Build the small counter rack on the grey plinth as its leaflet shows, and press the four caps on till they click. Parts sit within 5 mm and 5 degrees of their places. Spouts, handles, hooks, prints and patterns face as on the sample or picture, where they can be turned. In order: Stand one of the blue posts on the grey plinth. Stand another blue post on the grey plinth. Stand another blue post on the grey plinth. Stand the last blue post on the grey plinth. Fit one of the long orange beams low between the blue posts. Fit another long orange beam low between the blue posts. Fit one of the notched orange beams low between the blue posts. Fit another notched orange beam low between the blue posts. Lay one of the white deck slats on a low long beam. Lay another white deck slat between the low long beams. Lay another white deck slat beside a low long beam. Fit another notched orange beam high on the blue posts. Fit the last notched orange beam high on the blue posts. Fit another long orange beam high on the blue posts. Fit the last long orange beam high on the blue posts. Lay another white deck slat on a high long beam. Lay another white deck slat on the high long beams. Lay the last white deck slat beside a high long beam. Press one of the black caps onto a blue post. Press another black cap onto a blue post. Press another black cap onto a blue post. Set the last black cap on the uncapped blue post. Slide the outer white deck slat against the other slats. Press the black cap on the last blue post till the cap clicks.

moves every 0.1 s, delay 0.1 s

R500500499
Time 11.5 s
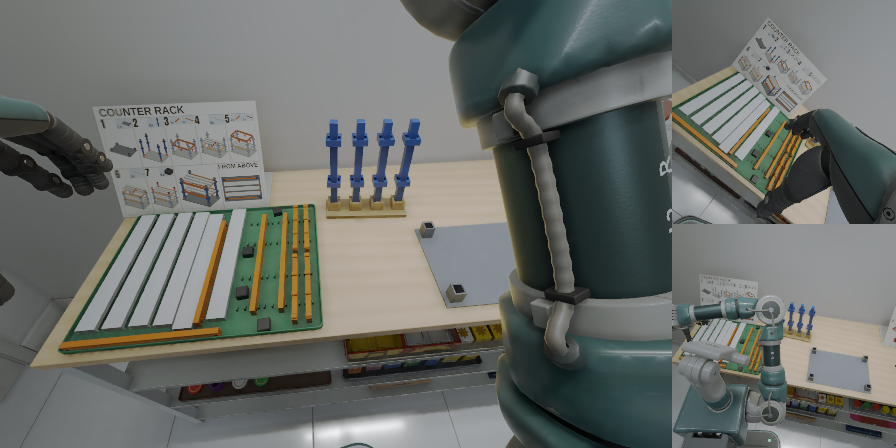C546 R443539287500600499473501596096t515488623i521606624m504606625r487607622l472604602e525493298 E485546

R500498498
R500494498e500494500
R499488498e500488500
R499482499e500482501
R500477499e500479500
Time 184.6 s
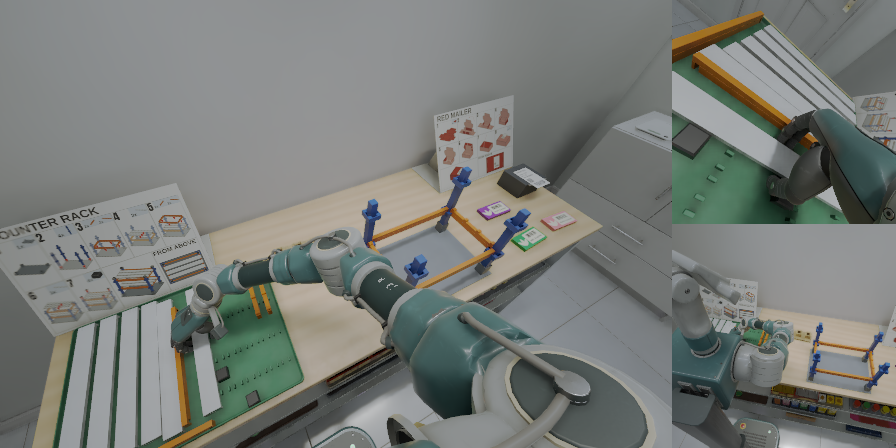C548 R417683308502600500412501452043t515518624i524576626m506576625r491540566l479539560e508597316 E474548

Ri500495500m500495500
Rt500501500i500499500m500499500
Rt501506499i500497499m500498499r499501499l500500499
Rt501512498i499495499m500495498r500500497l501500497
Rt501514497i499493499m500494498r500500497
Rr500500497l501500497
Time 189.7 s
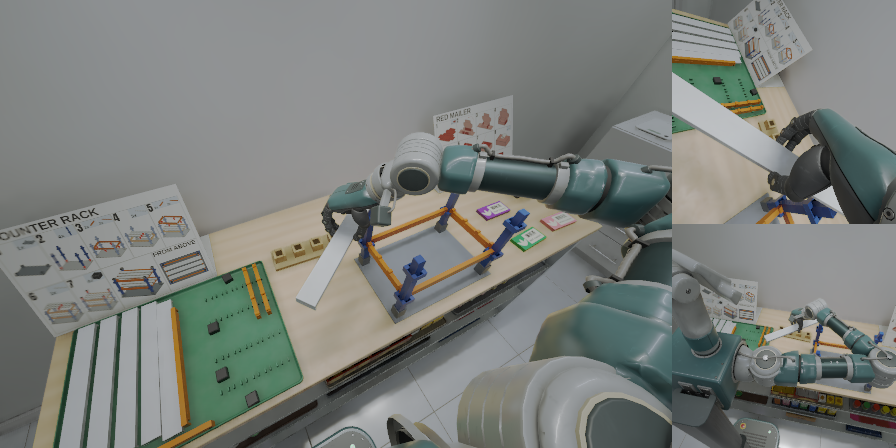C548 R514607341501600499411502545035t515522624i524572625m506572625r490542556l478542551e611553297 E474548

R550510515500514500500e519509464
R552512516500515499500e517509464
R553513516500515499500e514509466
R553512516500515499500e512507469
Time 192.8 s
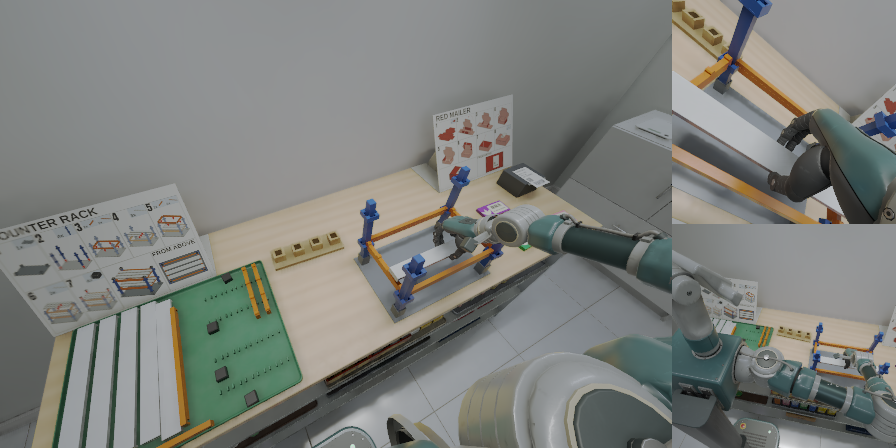C548 R580647358501600498455503589035t515522624i523572625m506572625r490543556l478542551e621557274 E474548

R496508497501500498500
R499506499t500514497m501494499
R501504500e498497508
R501503500500500501500
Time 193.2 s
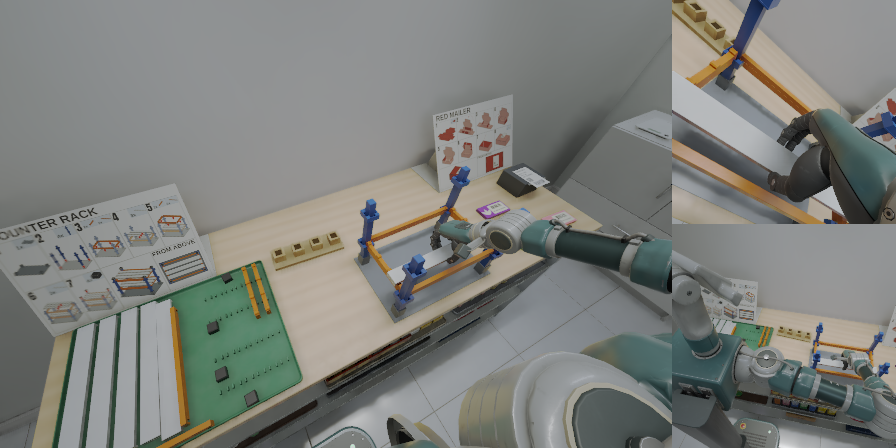C548 R580651357504600499455503589035t515522624i523571625m507572625r490543556l478542551e621557276 E474548

R500503499
R499503499500500502500
R499503499
R499502498499500501500
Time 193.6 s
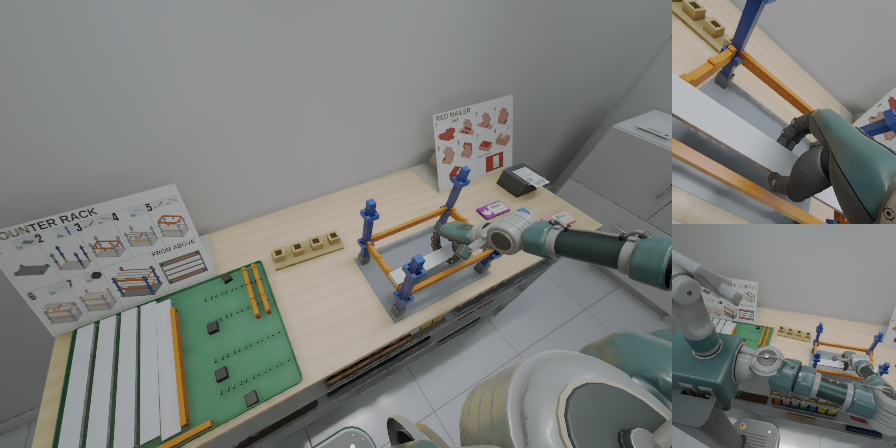C548 R580652358502600499454502589035t514522624i523571625m507572626r490543556l478542551e620556277 E474548

hold
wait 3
R498500498
hold
hold
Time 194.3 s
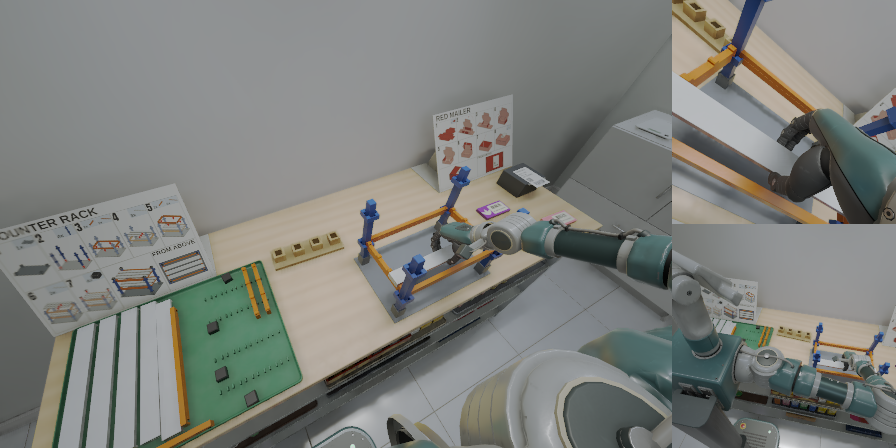C548 R581653358501600498454503589035t514522624i523572625m507572626r490543556l478542551e620556278 E474548

R498498498
R498497498501500499500
R498496498501500498500t502514497i500493499m499493498
R498495498501500498500
R496495497
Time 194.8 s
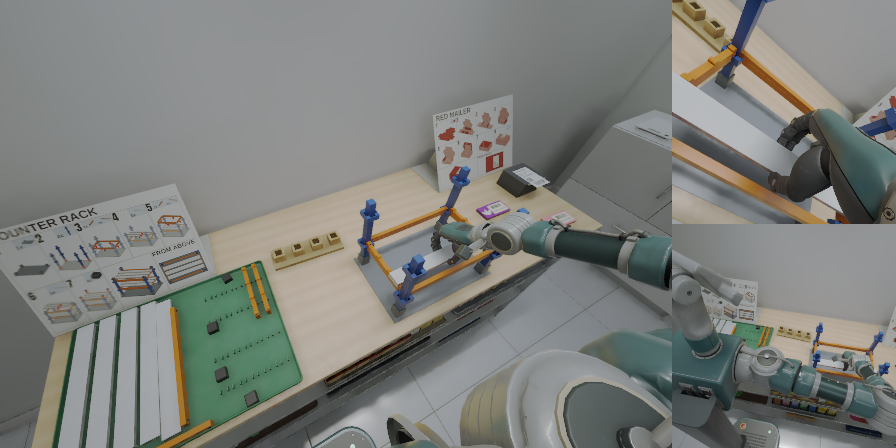C548 R581652357503600499455503589035t515522624i523572625m507572626r490543556l478542551e621556277 E474548

R495495497
R496494498
R498492499
R500491499499500501500
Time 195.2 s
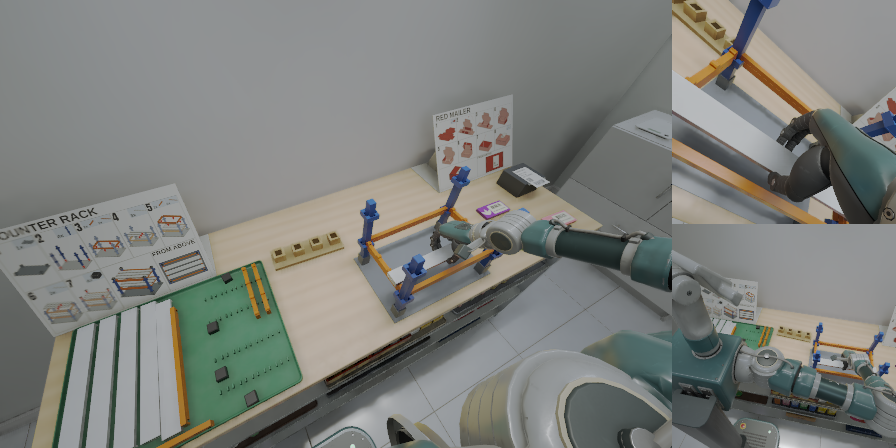C548 R580650357503600499455502589035t515522624i524572625m506572626r490543556l478542551e621556275 E474548

R501491500499500502500
R501494500
hold
hold
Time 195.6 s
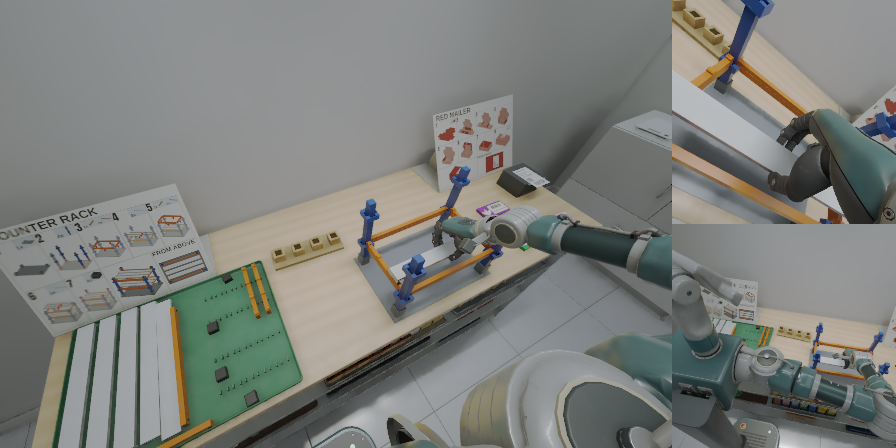C548 R580647358502600498455503589035t515522624i524572625m506572626r490543556l478542551e621556274 E474548

R498499499
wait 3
R498499499
hold
hold
R499499499
hold
R499501498501500499500
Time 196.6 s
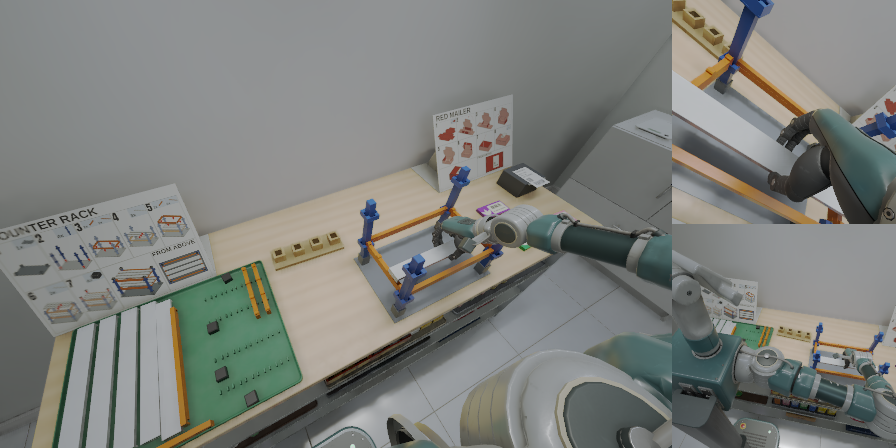C548 R580647358502600498455503589035t515522624i524572625m506572626r490543556l478542551e621556275 E474548

R497504496502500498500
R497506496502500498500
R497507497502500498500
R499507498
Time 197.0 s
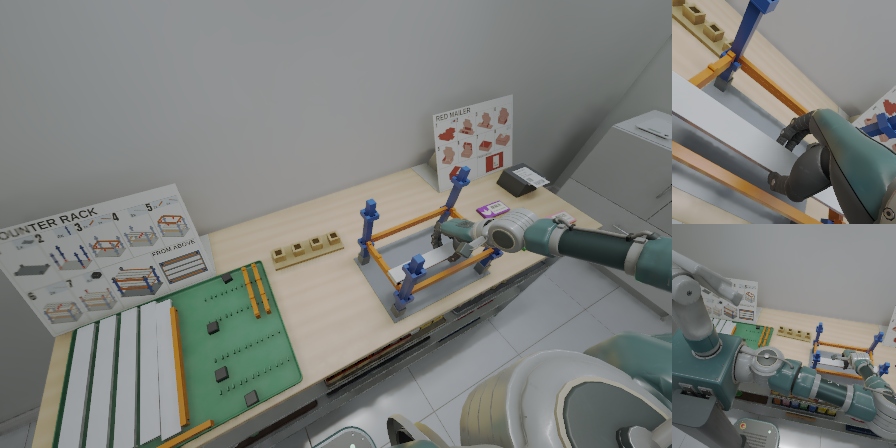C548 R580649357504600500455502589035t515522624i524572625m506572626r490543556l478542551e621556275 E474548

R500505499
R501504500
R501503500500501501500
R500503499499501502500
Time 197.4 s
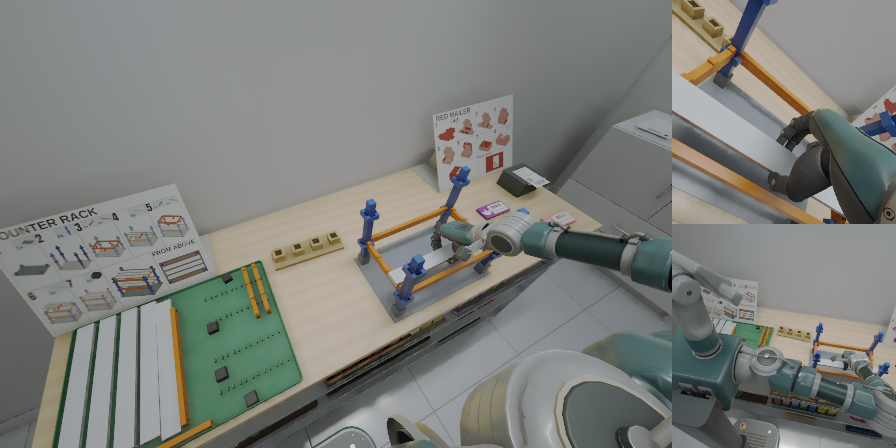C548 R581652358504600501455501589035t515522624i524572625m506572626r490543556l478542551e621556276 E474548

R498503498
R498502499
hold
hold
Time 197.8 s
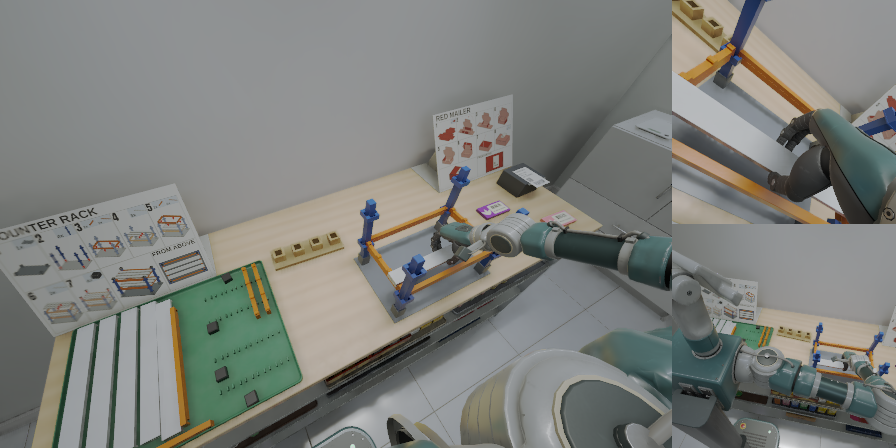C548 R581653358503600500455501589035t515522624i524572625m506572626r490543556l478542551e620556277 E474548

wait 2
Rt500511498i500494499m500495498
Rt500504500i500498500m500498500
Rt500499500i500501500m500501500
R498500498t500499500i500501500m500501500
Rt500499500i500502500m500502500
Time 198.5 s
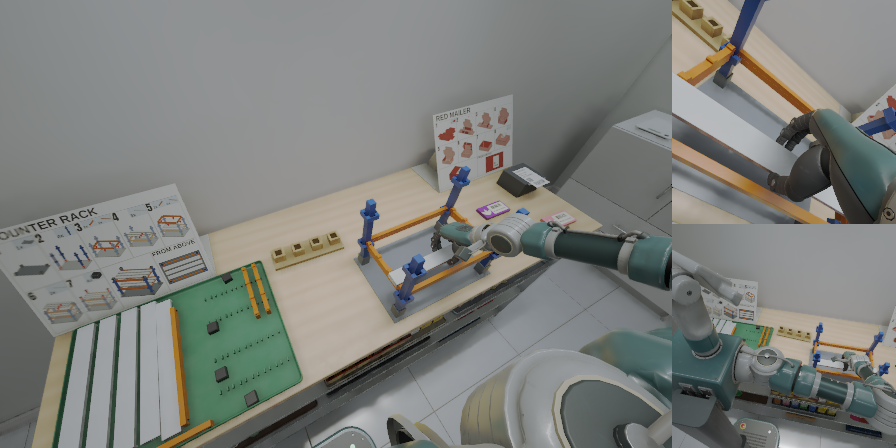C548 R581653358503600500455501590037t515521624i524572626m506573626r490543556l478542551e620556277 E474548

Rt500498500i500503500m500502500
Rt500498500m500503500
Rr500499502l500499502
Rr500497504l500499503
